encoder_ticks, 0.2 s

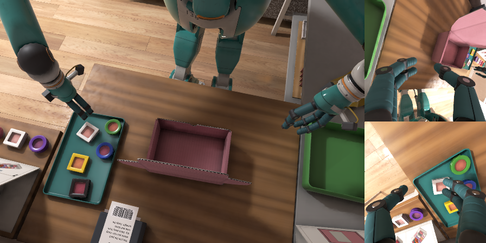R joints 99 78 -92 97 -81 70 153, 504 -331 87, 0 2 -100, 43 91 1, 71, tips 0 -45 146, 12 43 146, -12 43 147. L joints 32 60 11 118 -97 94 -32, 457 297 172, 31 -43 -85, 28 -81 52, 34, tips 0 26 146, 12 -25 146, -12 -24 147. Torso joints 443. Base. Camera 779 80 817, -38 -10 -92, -24 97 -1
3169,2940,1000,3150,1122,2846,3788,71,0,-45,146,12,43,146,-12,43,147,2417,2729,2170,3388,946,3121,1683,34,0,26,146,12,-25,146,-12,-24,147,443,0,0,2048

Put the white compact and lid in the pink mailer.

3170,2945,1000,3158,1120,2845,3793,71,0,-45,146,12,43,147,-12,43,147,2413,2730,2174,3392,948,3122,1683,34,0,26,146,12,-24,146,-12,-25,146,443,26,-9,2096
